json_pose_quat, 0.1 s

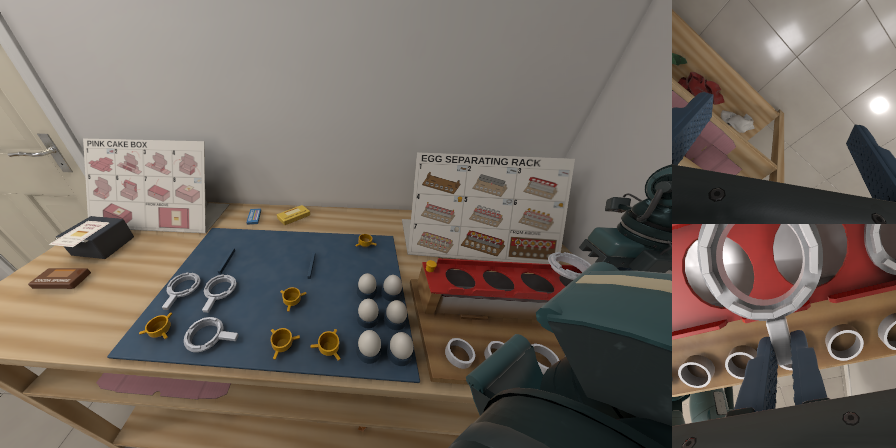R 121 -614 149, 0 1 -100, -58 -82 -1, 13. L 314 474 207, 0 0 -100, 0 100 0, 110. Base. Head -31 35. Camera 105 -45 510, 70 -41 -58, -51 -86 0
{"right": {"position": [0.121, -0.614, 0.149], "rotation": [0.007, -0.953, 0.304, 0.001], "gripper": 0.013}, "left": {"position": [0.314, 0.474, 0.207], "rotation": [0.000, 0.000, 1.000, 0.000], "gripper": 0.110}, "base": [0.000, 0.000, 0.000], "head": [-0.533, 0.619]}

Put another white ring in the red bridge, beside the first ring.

{"right": {"position": [0.100, -0.637, 0.134], "rotation": [0.001, -0.953, 0.304, -0.001], "gripper": 0.000}}
